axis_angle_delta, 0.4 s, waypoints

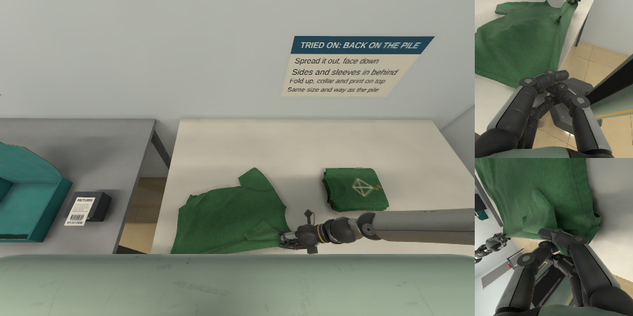R 256 -175 51, 0 68 -73, -15 -73 -67, 0, tips 0 6 140, 23 -14 139, 0 18 152, -23 -14 139. L 171 237 51, 31 -81 -51, -94 -35 -2, 0, tips 0 -7 140, 23 13 139, 0 -18 153, -23 13 140. Base. Head 0 57. Camera 122 0 846, 54 0 -84, 0 -100 0

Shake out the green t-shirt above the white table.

right position: 0.2 0.1 0.0; gripper: 0.0; thumb: 0.0 1.6 -1.3; index: 0.0 0.0 0.0; middle: 0.0 -3.3 -1.5; ring: 0.0 -0.1 0.0
left position: 0.0 0.1 0.1; rotation: 0.42 0.91 0.03 0.2; thumb: 0.0 -1.6 -1.3; index: 0.0 -0.1 0.1; middle: 0.0 3.3 -1.5; ring: 0.0 0.1 0.0
base: 0.0 0.0 0.0
